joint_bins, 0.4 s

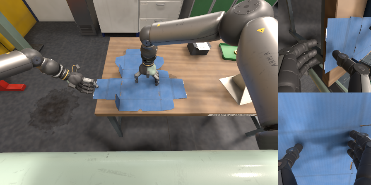R joints 98 8 -121 78 -63 14 -108, 575 -49 19, 1 0 -100, -1 -100 0, 100, tips 0 -59 145, 23 60 147, 0 59 146, -23 60 146. L joints 79 62 -101 88 -49 28 -151, 534 272 11, 4 -62 -79, -4 -79 62, 34, tips 0 26 145, 23 -25 147, 0 -25 147, -23 -24 147. Torso joints 696. Base. Head -1 58. Camera 120 2 609, 53 -1 -85, -1 -100 0

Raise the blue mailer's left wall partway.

128 128 128 128 128 128 128 173 128 128 128 128 128 128 128 128 128 128 128 128 128 127 128 126 128 128 128 67 128 128 128 128 128 128 128 128 128 128 128 128 128 128 128 128 128 128
